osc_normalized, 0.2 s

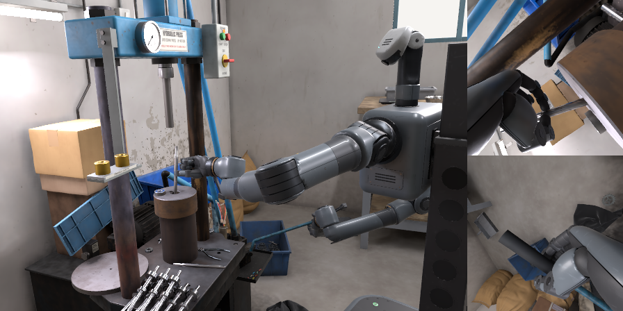R 431 -154 513, 79 -61 0, -12 -16 -98, 18, tips 17 30 123, 25 64 124, 6 64 124, -14 64 121. L 649 401 819, 68 73 -5, -72 69 5, 0, tips 18 -34 108, 25 -53 109, 6 -45 63, -14 -43 56. Base. Camera -315 1150 1168, 66 -71 -24, -74 -67 -4

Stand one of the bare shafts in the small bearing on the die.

[0.000, 0.000, 0.000, 0.000, 0.000, 0.000, 0.63, 0.000, 0.000, 0.000, 0.000, 0.000, 0.000, 0.000, 0.000, 0.000, 0.000, 0.000, 0.000, -0.014, 0.027, 0.006, -0.070, -0.060, 0.084, 1.00, 0.000, 0.000, 0.000, 0.000, 0.000, 0.000, 0.000, 0.000, 0.000, 0.000, 0.000, 0.000, 0.000, 0.000, 0.000]
